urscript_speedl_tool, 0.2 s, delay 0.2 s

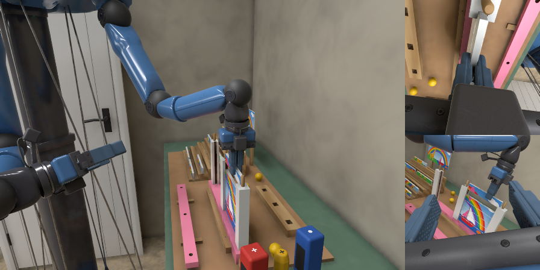R -217 207 552, 68 -7 73, 62 -48 -62, 94. L 88 321 698, -1 100 5, -99 0 -15, 8. Base. Camera 581, -1 29 96, 100 3 0

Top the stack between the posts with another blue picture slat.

speedl(in_tool([0.000, 0.000, 0.000, 0.00, 0.00, 0.00]), a=5) # right
rq_move(0) # right
speedl(in_tool([0.002, -0.003, 0.047, 0.00, 0.00, 0.00]), a=5) # left
rq_move(255) # left
set_base([0.000, 0.000, 0.00])
